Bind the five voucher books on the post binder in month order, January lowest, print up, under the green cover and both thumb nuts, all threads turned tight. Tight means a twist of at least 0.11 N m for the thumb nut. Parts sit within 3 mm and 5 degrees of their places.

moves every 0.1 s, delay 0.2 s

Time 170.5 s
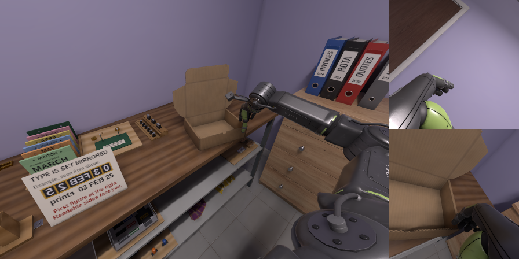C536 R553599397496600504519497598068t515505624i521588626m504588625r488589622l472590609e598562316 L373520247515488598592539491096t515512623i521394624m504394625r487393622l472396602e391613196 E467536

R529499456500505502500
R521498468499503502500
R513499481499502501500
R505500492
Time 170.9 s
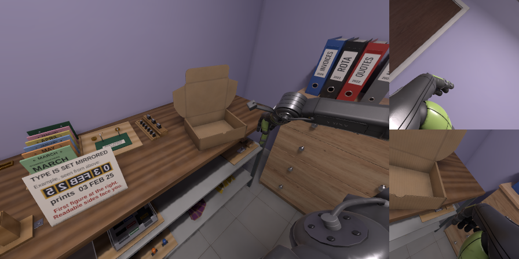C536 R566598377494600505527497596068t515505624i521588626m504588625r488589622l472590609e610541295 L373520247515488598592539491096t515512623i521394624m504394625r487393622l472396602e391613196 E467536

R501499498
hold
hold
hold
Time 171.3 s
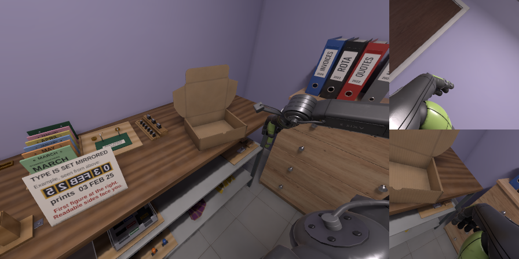C536 R569598374493600504528498596068t515505624i521588626m504588625r488589622l472590609e611537289 L373520247515488598592539491096t515512623i521394624m504394625r487393622l472396602e391613196 E467536

hold
R499500501
hold
R499500501
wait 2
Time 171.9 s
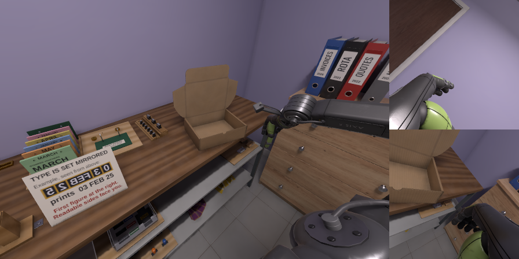C536 R568598374493600504528498596068t515505624i521588626m504588625r488589622l472590609e611537289 L373520247515488598592539491096t515512623i521394624m504394625r487393622l472396602e391613196 E467536

hold
R500497500 L499497500
R500490500e500492500 L499491500e500491500
R500482500e500484500 L499483500e501483500
R499477500e500479500 L499478500e500478500
R499477500e500479500 L499478500e499478500
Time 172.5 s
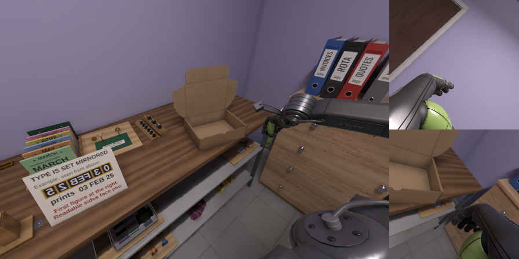C536 R569598374493600504528498596068t515505624i521588626m504588625r488589622l472590609e611537289 L373520247515488598592539491096t515512623i521394624m504394625r487393622l472396602e390613196 E467536

R499480500e500480500 L499480500e501481501
R499486500e500484501 L499487500e504487501
hold
hold
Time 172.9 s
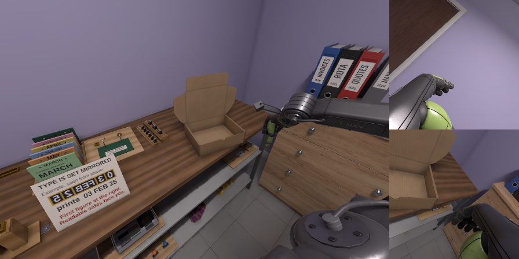C536 R569598374493600504528498596068t515505624i521588626m504588625r488589622l472590609e611537289 L373519247515488598592539491096t515512623i521394624m504394625r487393622l472396602e390612196 E467536

hold
hold
hold
B501500502
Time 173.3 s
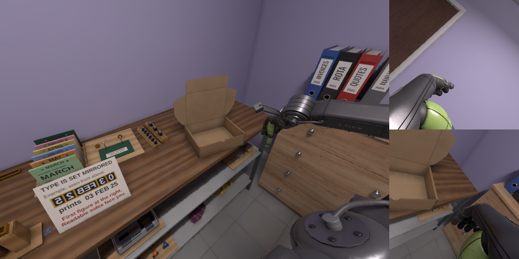C536 R568599374493600504528498596068t515505624i521588626m504588625r488589622l472590609e611537289 L373521247515488598592539491096t515512623i521394624m504394625r487393622l472396602e391614196 E467536

B502502508
B505505517
B509508528
B512511538
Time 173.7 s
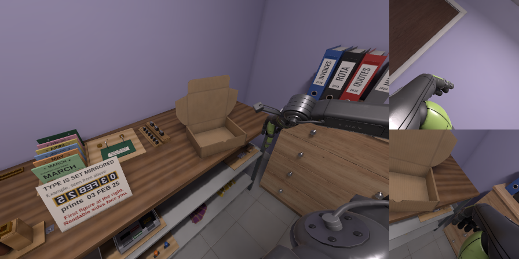C536 R568599374493600504528498596068t515505624i521588626m504588625r488589622l472590609e611537288 L373520247515488598592539491096t515512623i521394624m504394625r487393622l472396602e390613197 E467536

L496501501 B514514547
B517517555
B519519563
B520520568
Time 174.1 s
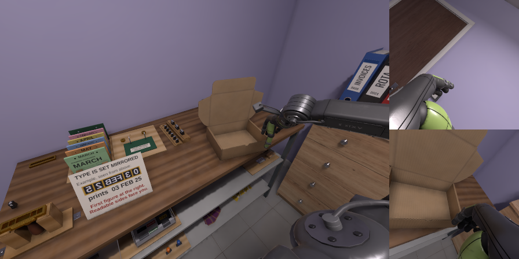C536 R568599374493600504528498596068t515505624i521588626m504588625r488589622l472590609e614537286 L373520247515488598592539491096t515512623i521394624m504394625r487393622l472396602e391613198 E467536

B521521572
R500499499 B522522576
B522523578
B523524578
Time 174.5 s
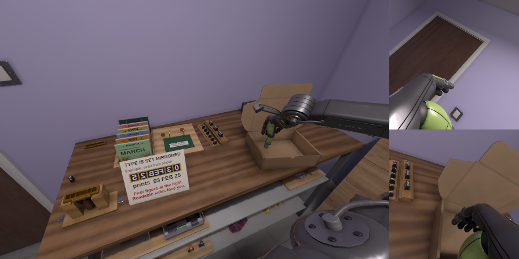C536 R568599374493600504528498596068t515505624i521588626m504588625r488589622l472590609e615537285 L373520247515488598592539491096t515512623i521394624m504394625r487393622l472396602e392613199 E467536

B523523577
B522522575
B520521571
B519520565
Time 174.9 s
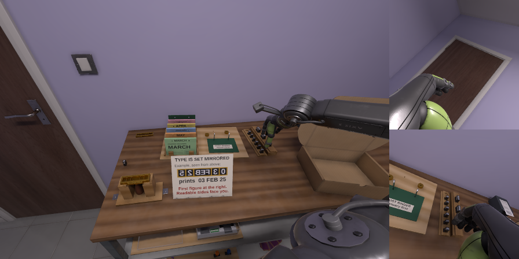C536 R568599374493600504528498596068t515505624i521588626m504588625r488589622l472590609e611537289 L373520247515488598592539491096t515512623i521394624m504394625r487393622l472396602e391613196 E467536

B517517559
B515515551
B513512543
B511510534
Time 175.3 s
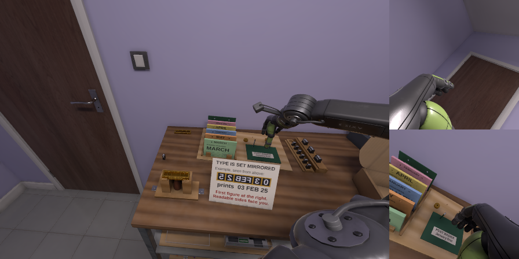C536 R569599374493600504528498596068t515505624i521588626m504588625r488589622l472590609e614537286 L373521247515488598592539491096t515512623i521394624m504394625r487393622l472396602e392613198 E467536

B507507524
B504504513
hold
hold
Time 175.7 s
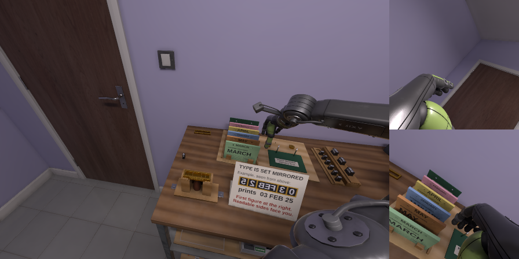C536 R569599374493600504528498596068t515505624i521588626m504588625r488589622l472590609e613537288 L373521247515488598592538491096t515512623i521394624m504394625r487393622l472396602e392613196 E467536

hold
hold
hold
hold
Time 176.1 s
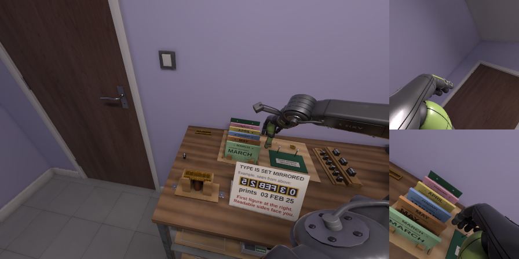C536 R568599374493600504528498596068t515505624i521588626m504588625r488589622l472590609e611537289 L373520247515488598592539491096t515512623i521394624m504394625r487393622l472396602e391613196 E467536

hold
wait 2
Rt500497501i500505499m500502500
Rt500485499i500518495m500512498r500506499l500502499
Rt500471492i500531488m500526492r500515497l499511495
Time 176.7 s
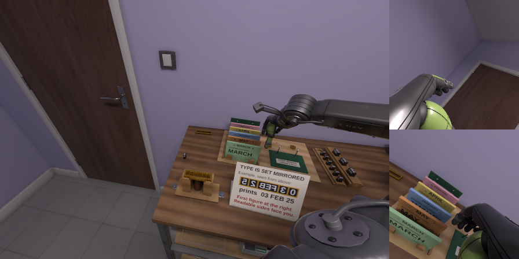C536 R569599374493600504528498596068t515505624i521588626m504588625r488589622l472590609e611537289 L373520247515488598592539491096t515512623i521394624m504394625r487393622l472396602e391613196 E467536

Rt498467486i500531486m500535486r500528491l498521488
Rt499474484i500523487m500526488r500535484l498527482
Rt500485488i500513491m500515492l498523481
Rm500508494r500514491l499513488
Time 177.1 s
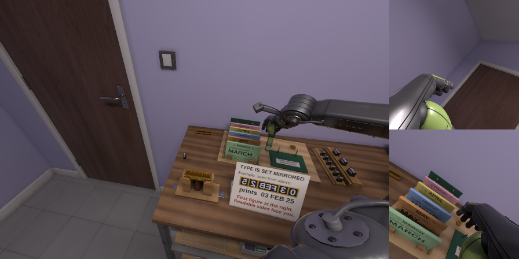C536 R569599374493600504528498596096t515479619i521616616m504612619r488604619l472601604e611537289 L373520247515488598592539491096t515512623i521394624m504394625r487393622l472396602e391613196 E467536

Ri500503498r500505497l500505494
R500499500t501502502i500498503m500497503r500497503l501497503
R508502501t500510509i500489510m500489510r500489510l502490510
R518507502t500512510i500488510r500488510l501495505
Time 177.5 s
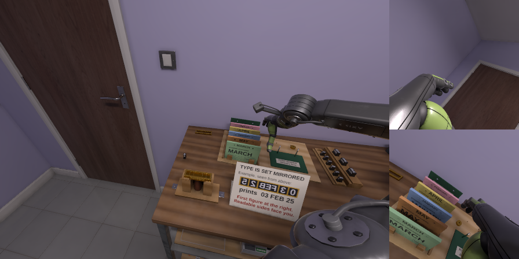C536 R569599374493600504528498596096t515464607i521629607m504629609r487630605l470622587e611537289 L373520247515488598592539491096t515512623i521394624m504394625r487393622l472396602e391613196 E467536

R527510503t500512508i500488509m500492506r500489508l500495504
R532512504i500493504m500494503
R538515506t500502501i500495502m500497501
R543517507t500493495i500499500m500498501
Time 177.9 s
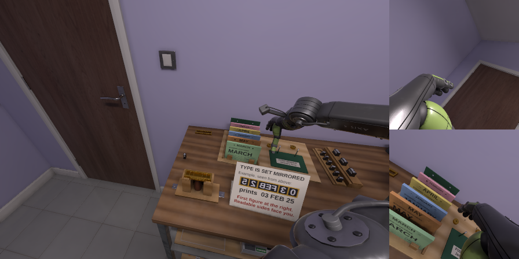C536 R576602375493600504528498596096t515475616i521618617m504618618r488618615l472614596e612535287 L373520247515488598592539491096t515512623i521394624m504394625r487393622l472396602e391613196 E467536

R544517506t500498499e501502498
R541515505t500502501i500501500e502505498
R534513505t500503501e501504501
R527510504t500505502
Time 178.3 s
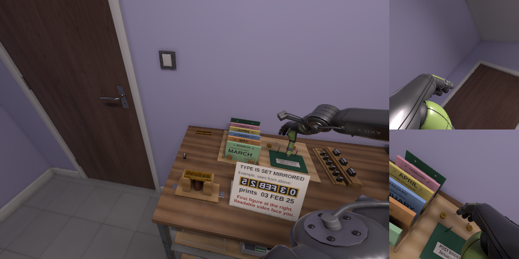C536 R594609378493600504528498596096t515474615i521614619m504615620r488615617l472610599e612534284 L373520247515488598592539491096t515512623i521394624m504394625r487393622l472396602e391613196 E467536

R518506503t500514505i500492503m500495502
R511503502500501500500t500501500i500499500m500500501
R505501500t500505502i500496502m500498501
Rt500494497i500504498m500502499
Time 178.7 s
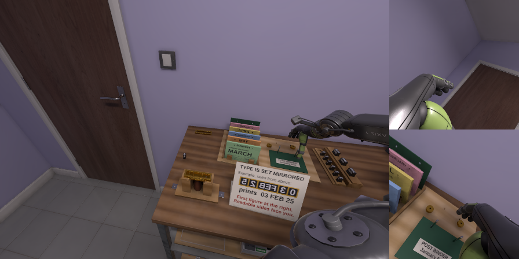C536 R607614379493600504528498596096t515481619i521613620m504614620r488615617l472610599e612536285 L373520247515488598592539491096t515512623i521394624m504394625r487393622l472396602e391613196 E467536

Ri500503499
hold
R499499500m500501500
Rt500499500l499503497
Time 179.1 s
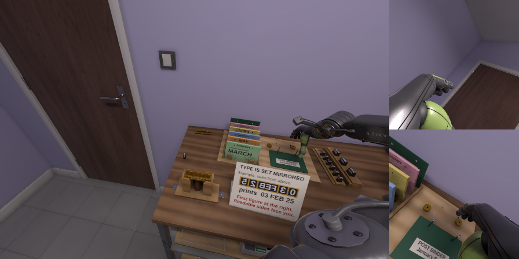C536 R608614380493600504529498596096t515483619i521612620m504614621r488615617l472610599e612536285 L373520247515488598592539491096t515512623i521394624m504394625r487393622l472396602e391613196 E467536

R499504500t500500501i500499501r500499501l499502499
R499516501t500504502i500497501m500498500
R499528502t500501500i500499500m500499500
R499535502500501499500
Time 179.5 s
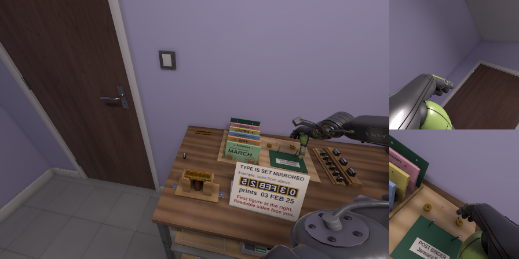C536 R608616380493600505529498596096t515480618i521614620m504615621r488615617l472610598e612537286 L373520247515488598592539491096t515512623i521394624m504394625r487393622l472396602e391613196 E467536

R499536502t500498500i500501500m500500501
R499531501t500499500
R499523500
R499515500
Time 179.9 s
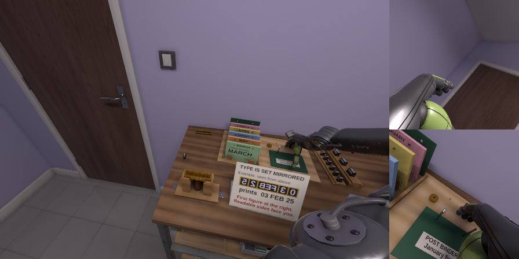C536 R608632381494600504530498595096t515480619i521613620m504614621r488614618l471611597e611542292 L373520247515488598592539491096t515512623i521394624m504394625r487393622l472396602e391613196 E467536

R499508500t500505503i500494503m500494503r500494503l500496503
R499503499t500504503
Rt500504503i500495503r500494503l500493504
R499501499t500505502i500496502m500493503r500495502l501493504
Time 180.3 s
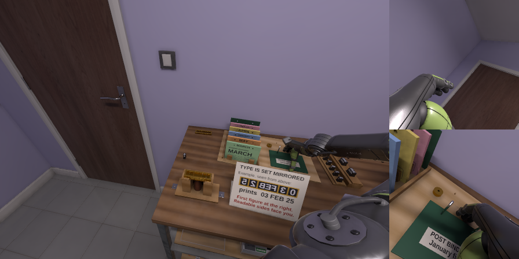C536 R608638381494600505530497595096t515482620i521611621m504613622r488612619l471610599e610545296 L373520247515488598592539491096t515512623i521394624m504394625r487393622l472396602e391613196 E467536

Rt500507502i500496502r500495501
Rt500504502i500495502m500492502l500499501
Rt500501501i500501500r500499500
Rm500492501
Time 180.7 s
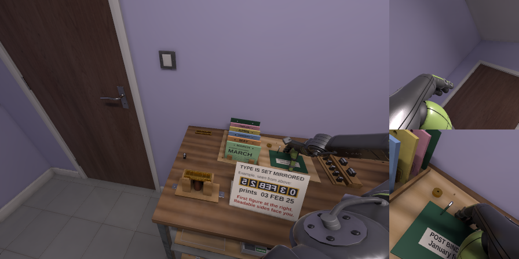C536 R609637382494600506530496595096t515485622i521607624m504611624r488606621l472602603e611545296 L373520247515488598592539491096t515512623i521394624m504394625r487393622l472396602e391613196 E467536

Rt500501500l500499501
Rm500494501l500498501
Rm500496501l500497502
Rm500500501l500496502
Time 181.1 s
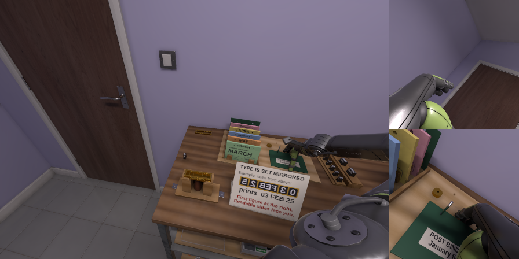C536 R609637382494600506530496595096t515485622i521607624m504609624r488606621l472602603e611545296 L373520247515488598592539491096t515512623i521394624m504394625r487393622l472396602e391613196 E467536

Rt500506502i500496501r500498501l500501499
Rt500507502m500499500
R499502498498500501500
Rt499507502m500497500l500501500
hold
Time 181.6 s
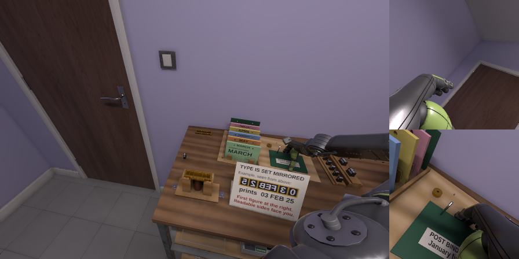C536 R609637382494600506530496595096t516485622i521606624m504609624r488606621l472599605e611545296 L373520247515488598592539491096t515512623i521394624m504394625r487393622l472396602e391613196 E467536

hold
R495503496498503500500
R493503495499508500500
R491503494499513500500
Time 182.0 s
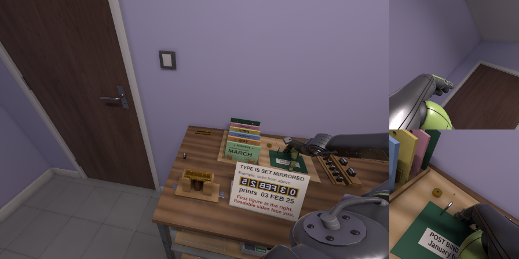C536 R609637382493600505530497595096t515486622i521605624m504608624r488606622l472601604e611545296 L373520247515488598592539491096t515512623i521394624m504394625r487393622l472396602e391613196 E467536

R491502493498516500500t503506502
R492502494499519500500
R493502495499522500500t506506503i499498501
R495502496499523500500
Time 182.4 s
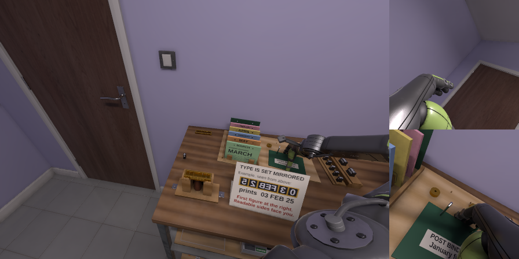C536 R606637380495600506546497589096t512486622i522605624m504608624r488607621l472601604e611546295 L373520247515488598592539491096t515512623i521394624m504394625r487393622l472396602e391613196 E467536

R496502497499523500500
R497502498499523500500
R498501498499524500500
R499501499499524500500
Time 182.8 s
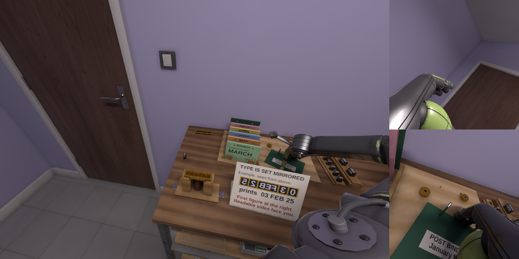C536 R604637379497600508571497570096t513485622i522605624m504607624r488606621l472601604e610549298 L373520247515488598592539491096t515512623i521394624m504394625r487393622l472396602e391613196 E467536

R499502499499524500500
R499501499500523500500
R499501499500523500500i498498501m499499501r498498501
R499501499499524500500
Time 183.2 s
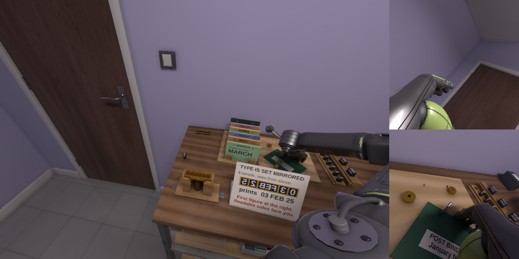C536 R604637378499600508590497542096t514486622i522605624m504608624r488606621l472601604e608553303 L373520247515488598592539491096t515512623i521394624m504394625r487393622l472396602e391613196 E467536

R499501499499524500500
R499501499500523500500
R499501499500523500500
R499501499499523500500
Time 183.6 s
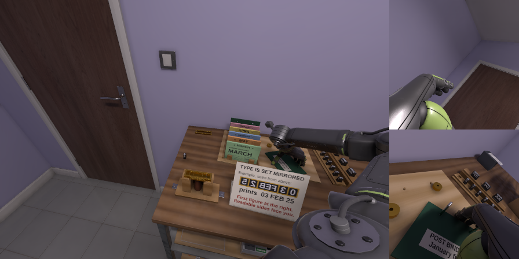C536 R604638378502600508599497510096t514486622i521606624m504608624r487607622l472601604e604558309 L373520247515488598592539491096t515512623i521394624m504394625r487393622l472396602e391613196 E467536

R499501500499523500500
R499501500500523500500
R499501499500523500500
R499501499500524500500e486507514
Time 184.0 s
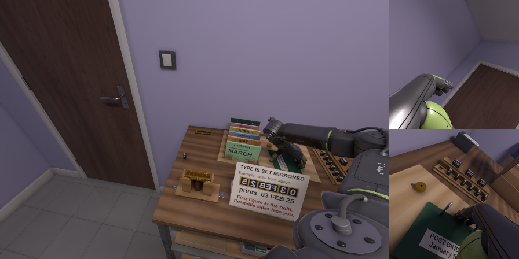C536 R604638378504600507597497478096t514486622i521606624m504608625r487607622l472601604e600562314 L373520247515488598592539491096t515512623i521394624m504394625r487393622l472396602e391613196 E467536

R499501499500524500500
R498501500500523500500
R499501500500523500500
R499501499500521500500
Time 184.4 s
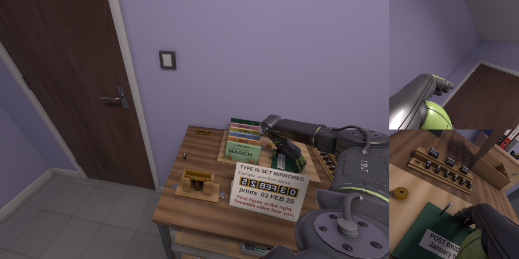C536 R604638378506600506585498447096t514486622i521606624m504608625r487607622l472601604e594566320 L373521247515488598592539491096t515512623i521394624m504394625r487393622l472396602e391614196 E467536

R499501499500518500500
R499501499500513500500
R499501499500508500500
R499501500500505500500
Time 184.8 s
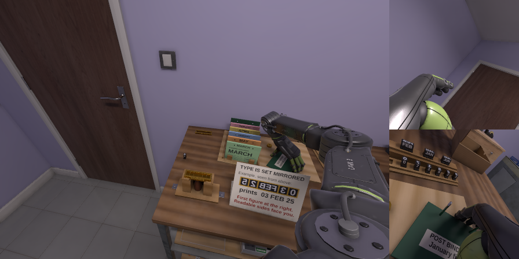C536 R604638378508600504565498424096t514486622i521606624m504608625r487607622l472601604e589569324 L373521247515488598592539491096t515512623i521394624m504394625r487393622l472396602e391614196 E467536

hold
hold
R499500499t504505502r500499500
R499498499t501502500i500499500m500499500
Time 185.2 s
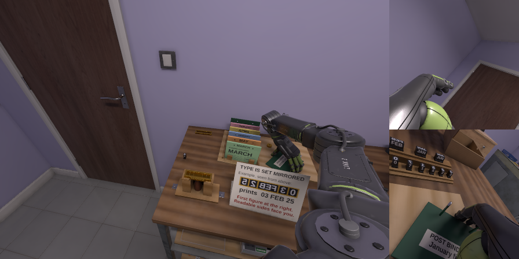C536 R604638378508600503560497420096t514486622i521606624m504608625r487607622l472601604e587570326 L373521247515488598592539491096t515512623i521394624m504394625r487393622l472396602e391614196 E467536

R499493499t500499499i500501499m500501499r500501499l500501500
R500485499t500495498i500504498m500504498r500504498l500502499
R500473499t498492495i500509495m500508495r500509495l500508495
R499464499500499500500t498492495m500506496l500509494
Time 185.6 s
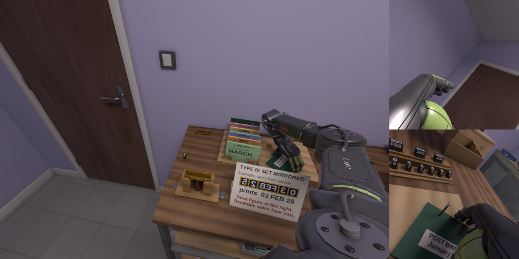C536 R603636378508600503560497420096t515486622i521605624m504608624r487607621l472601604e588569325 L373521247515488598592539491096t515512623i521394624m504394625r487393622l472396602e391614196 E467536

R497463501500494500500t499495497i500506497r500505497
R494466503499490500500t501499500l500504497
R491468505499485500500e505482497 Le499500500
R488467507499478500500e507478496
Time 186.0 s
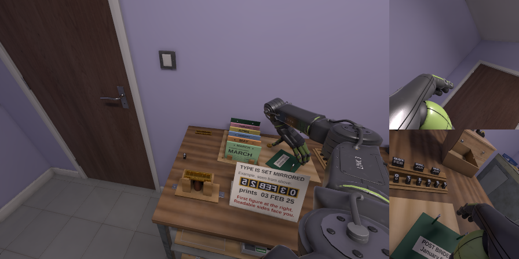C536 R603622379508600503564497423096t513478617i521614619m504615620r487615617l473607600e591565323 L373520247515488598592539491096t515512623i521394624m504394625r487393622l472396602e391614196 E467536

R487468507499476500500l499504497e506481495 Le501500501
R490476505499482500500t501500499e503489496
R494486502500489500500e501495498
R498494500500495500500l499503498
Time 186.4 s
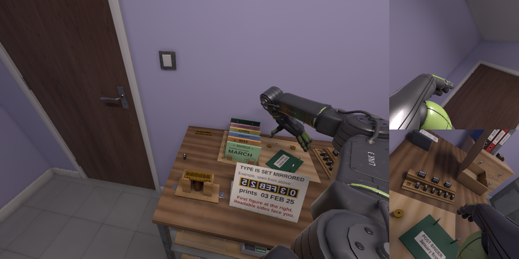C536 R598609382507600504584496446096t514478618i521615619m504615620r487616616l473610599e593557322 L373521247515488598592539491096t515512623i521394624m504394625r487393622l472396602e391614196 E467536

hold
hold
hold
hold
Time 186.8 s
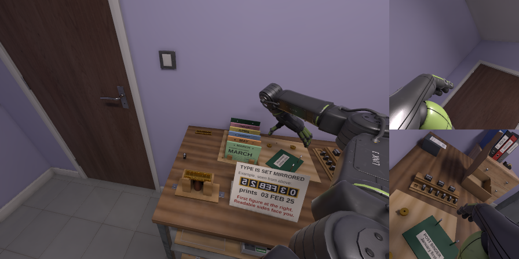C536 R597607382506600504588496453096t515479618i521615619m504615620r487616616l472613596e594555321 L373520247515488598592539491096t515512623i521394624m504394625r487393622l472396602e391613196 E467536

hold
R499498498
hold
R500498499
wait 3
Rt500501501i501499501m500500501r500499500
